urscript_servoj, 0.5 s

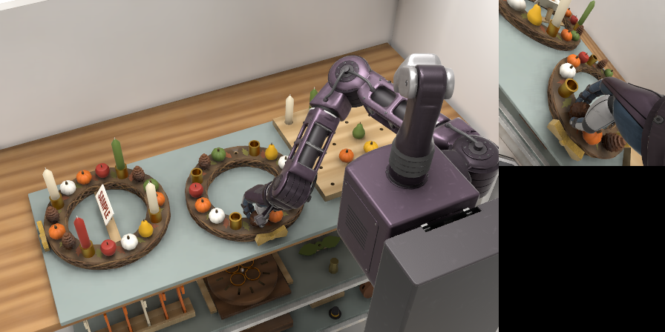R joints 93 -9 -120 117 -137 81 -55, 344 143 928, 0 0 -100, 97 26 1, 24, tips 12 21 104, 20 58 105, 5 58 105, -8 36 47, -18 35 43. Torso joints 722. Base. Camera -514 516 2074, 64 -27 -72, -40 -92 -1
servoj([1.6210, -0.1515, -2.0912, 2.0495, -2.3850, 1.4081, -0.9633])
rq_move(178)
set_thumb([0.012, 0.021, 0.104])
set_index([0.020, 0.058, 0.105])
set_middle([0.005, 0.058, 0.105])
set_ring([-0.008, 0.036, 0.047])
set_little([-0.018, 0.035, 0.043])
set_torso([0.722])
set_base([0.000, 0.000, 0.0000])

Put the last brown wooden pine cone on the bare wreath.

rq_move(114)
set_thumb([0.012, 0.010, 0.104])
set_index([0.020, 0.068, 0.105])
set_middle([0.005, 0.068, 0.105])
set_ring([-0.008, 0.035, 0.051])
set_little([-0.018, 0.034, 0.046])
set_base([0.000, 0.000, 0.0001])
